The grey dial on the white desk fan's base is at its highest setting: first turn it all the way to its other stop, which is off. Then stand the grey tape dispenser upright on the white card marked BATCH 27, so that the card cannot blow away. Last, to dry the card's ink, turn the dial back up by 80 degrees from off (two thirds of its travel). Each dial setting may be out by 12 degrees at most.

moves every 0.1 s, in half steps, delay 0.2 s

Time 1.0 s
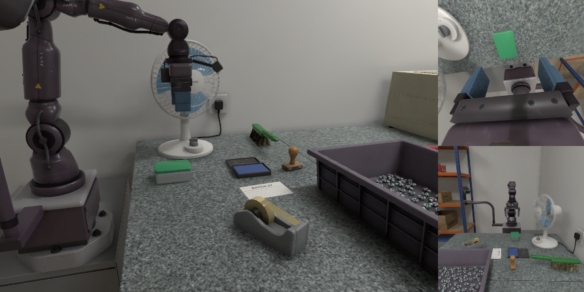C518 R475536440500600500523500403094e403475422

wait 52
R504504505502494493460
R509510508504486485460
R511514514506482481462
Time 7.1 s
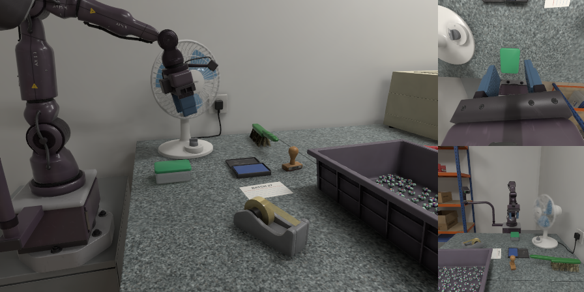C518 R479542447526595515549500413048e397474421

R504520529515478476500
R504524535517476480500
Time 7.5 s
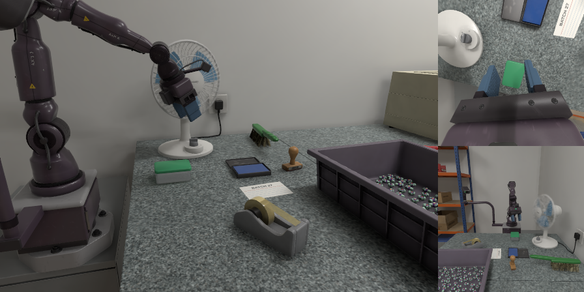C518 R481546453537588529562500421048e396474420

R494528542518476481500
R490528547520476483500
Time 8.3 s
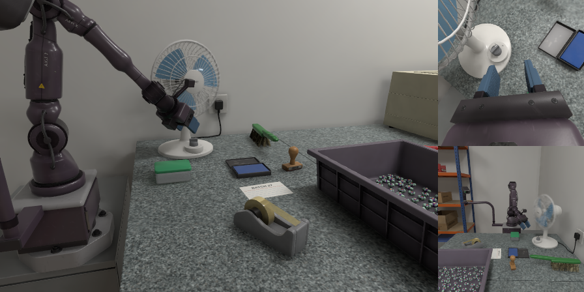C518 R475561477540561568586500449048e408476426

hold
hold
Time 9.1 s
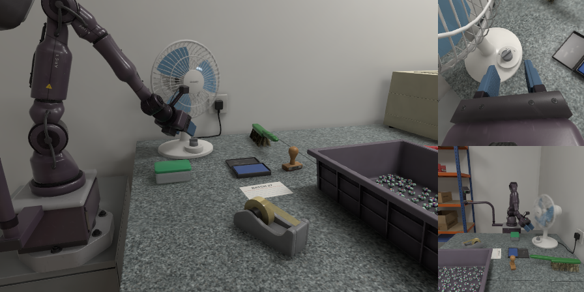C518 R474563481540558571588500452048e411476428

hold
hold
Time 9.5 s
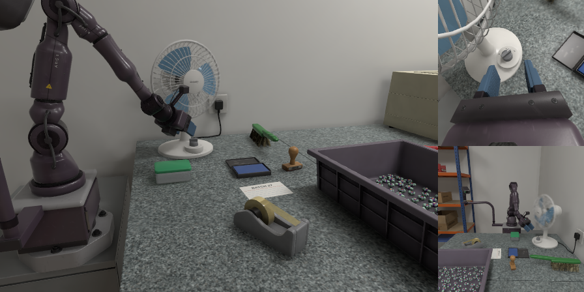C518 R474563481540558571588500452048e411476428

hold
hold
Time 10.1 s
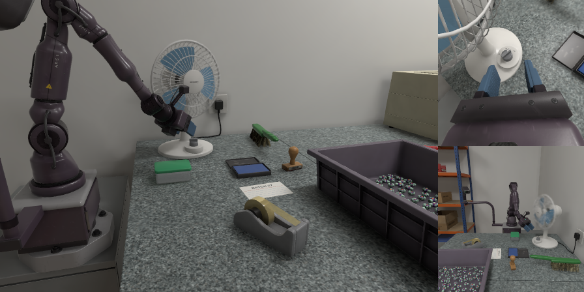C518 R474563481540558571588500452048e411476428

hold
hold
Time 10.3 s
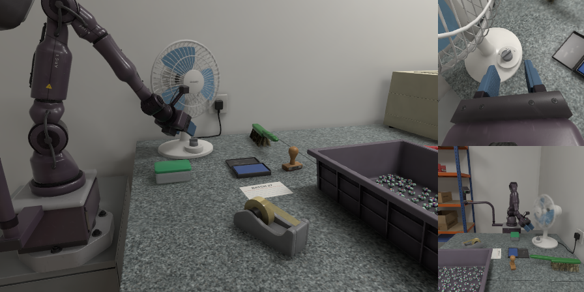C518 R474563481540558571588500452048e411476428

hold
hold
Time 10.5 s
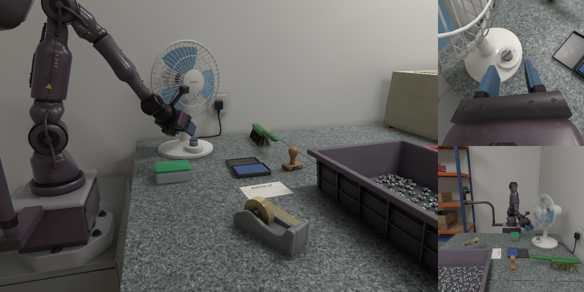C518 R474563481540558571588500452048e411476428

hold
hold
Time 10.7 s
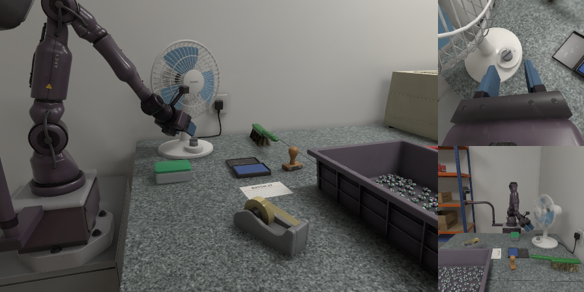C518 R474563481540558571588500452048e411476428

hold
hold
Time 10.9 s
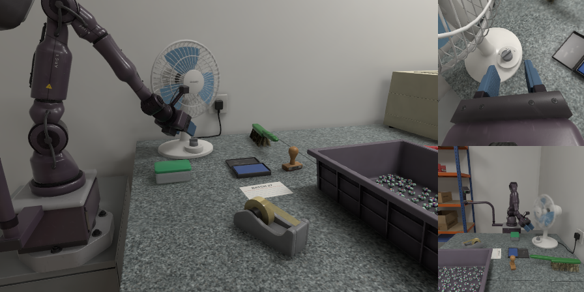C518 R474563481540558571588500452048e411476428

hold
hold
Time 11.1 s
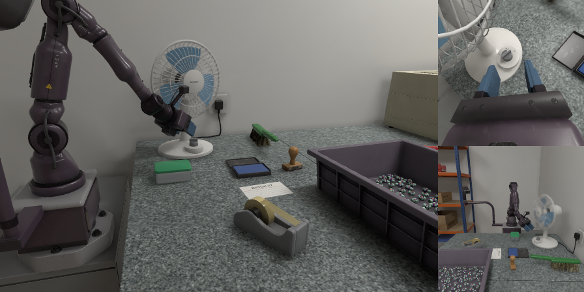C518 R474563481540558571588500452048e411476428

hold
hold
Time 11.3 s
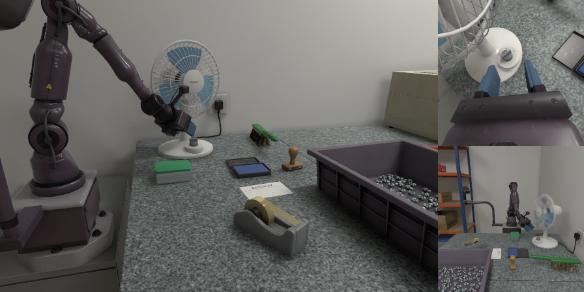C518 R474563481540558571588500452048e411476428

hold
hold
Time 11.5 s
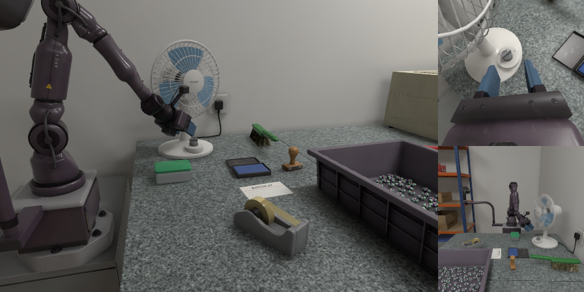C518 R474563481540558571588500452048e411476428

hold
hold
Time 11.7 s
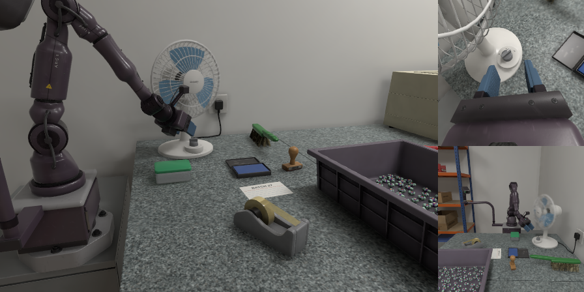C518 R474563481540558571588500452048e411476428

hold
hold
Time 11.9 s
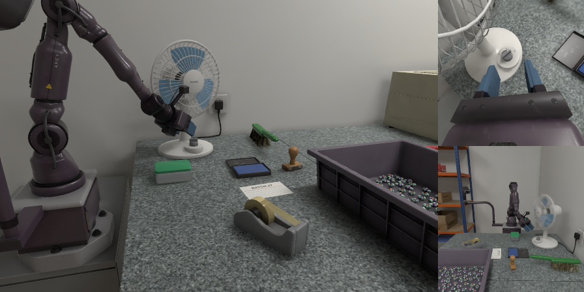C518 R474563481540558571588500452048e411476428

R504514519
R510528540502500499500
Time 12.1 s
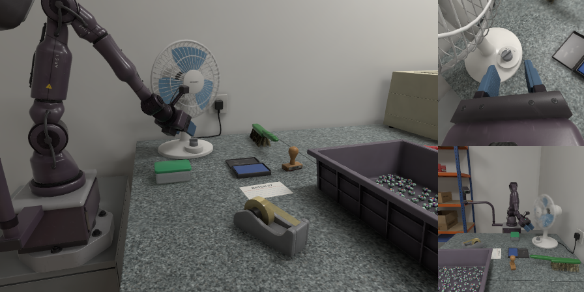C518 R474563481540558571588500452048e411476428

R513536550
R514538552
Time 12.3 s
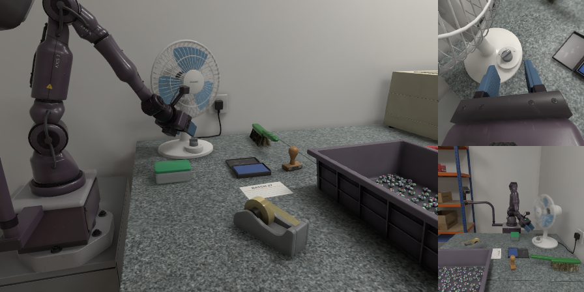C518 R475566485540557572588500452048e415478431

R512536546503500500500
R512532539
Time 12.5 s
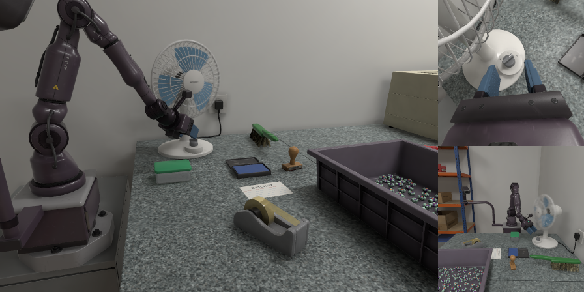C518 R476571491540557572588500452048e421480436

R512524529
R508516521
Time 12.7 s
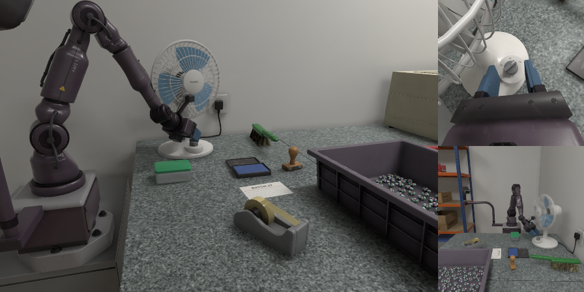C518 R477574494540556572588500452048e425483440

R503508510
hold
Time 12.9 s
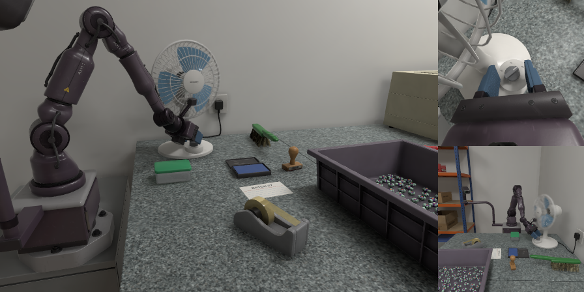C518 R479576497540556572588500452048e426485442

hold
R502500499500500500478
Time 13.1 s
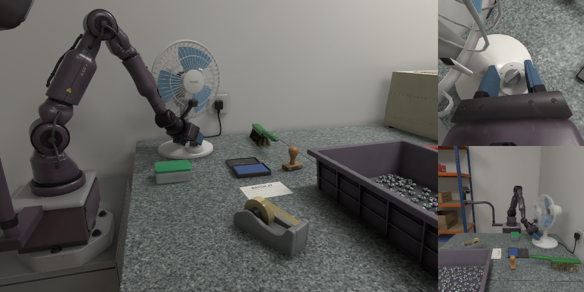C518 R479577498540556572588500452048e427485442

hold
R500500500
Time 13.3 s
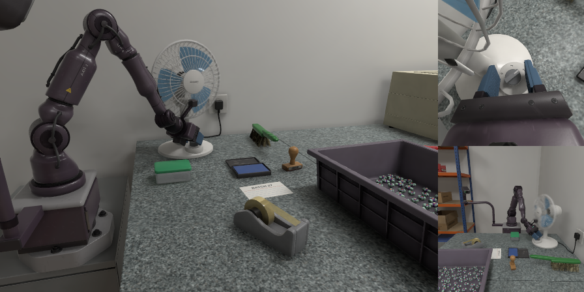C518 R479577498540556572588500452042e427485442

hold
R498500501500498500500
